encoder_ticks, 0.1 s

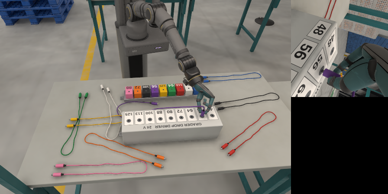R joints -12 65 0 54 12 -1 -80, 765 137 129, 71 -41 -58, 50 87 -1, 2, tips 14 29 104, 13 50 106, 6 38 53. Torso joints 584. Base. Camera 1208 -214 748, -68 16 -72, 24 97 -1
1906,2785,2051,2658,2184,2042,1142,2,14,29,104,13,50,106,6,38,53,584,0,0,2048

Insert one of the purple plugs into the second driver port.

1905,2795,2052,2652,2183,2038,1142,0,15,46,97,16,32,99,6,38,53,584,0,0,2048
